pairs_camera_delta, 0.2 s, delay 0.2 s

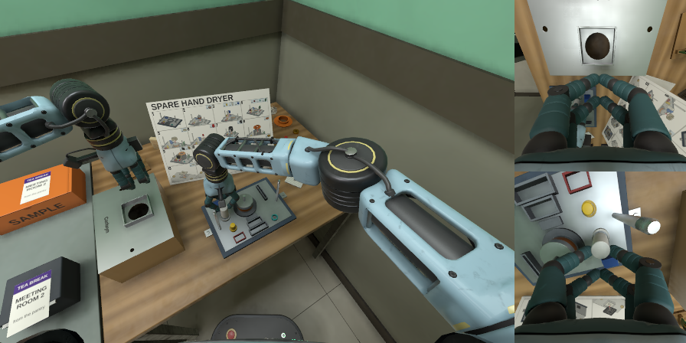R -110 97 649, -2 65 76, -97 18 -18, 18, tips 18 -17 131, 19 18 131, -19 6 127, -19 -6 127. L -307 22 524, 0 64 77, -49 -67 55, 0, tips 19 5 130, 19 -8 131, -19 -7 130, -19 7 130. Base. Camera 1462, 0 -63 -78

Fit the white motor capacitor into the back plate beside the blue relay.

R: position x=-1 y=+6 z=+7 rotation rx=-0.3 ry=+0.8 rz=-0.7 grip=-15 thumb thumb_x=+0 thumb_y=+13 thumb_z=-4 index index_x=+0 index_y=-22 index_z=-9 middle middle_x=+0 middle_y=-7 middle_z=-3 ring ring_x=+0 ring_y=+6 ring_z=-3 | L: position x=+0 y=+0 z=+0 thumb thumb_x=+0 thumb_y=-2 thumb_z=-1 index index_x=+0 index_y=+3 index_z=-1 middle middle_x=+0 middle_y=+3 middle_z=-1 ring ring_x=+0 ring_y=-3 ring_z=-1 | base forward=+0 left=+0 turn_left=+0.0
